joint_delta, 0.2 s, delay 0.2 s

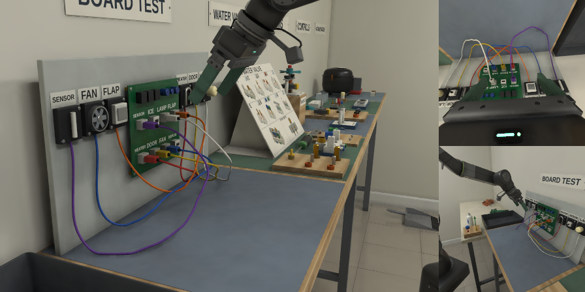R joints 28 17 90 -12 40 21, 493 -333 1137, 43 -38 -82, 66 75 0, 110. Torso joints 453. Camera 713 402 1230, -30 -92 -24, -95 30 1

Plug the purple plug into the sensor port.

done
